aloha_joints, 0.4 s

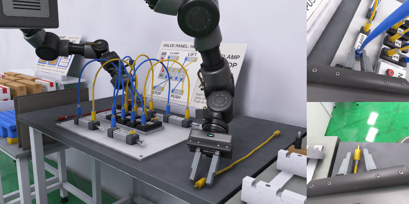R joints 66 43 -135 61 -75 16 93, 251 -584 8, -71 -23 -67, -30 95 -1, 29. L joints 44 13 -55 71 -56 -17 35, 555 -21 68, 13 -66 -74, -98 -20 0, 14. Torso joints 882. Camera -284 -935 345, 70 67 -23, 69 -72 1
[0.773, 0.234, -0.967, 1.233, -0.980, -0.294, 0.616, 0.13, 1.143, 0.751, -2.362, 1.066, -1.312, 0.273, 1.631, 0.26, 0.882]

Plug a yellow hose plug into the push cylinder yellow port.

[0.765, 0.221, -0.980, 1.179, -0.951, -0.275, 0.572, 0.00, 1.141, 0.744, -2.364, 1.054, -1.313, 0.280, 1.625, 0.00, 0.882]
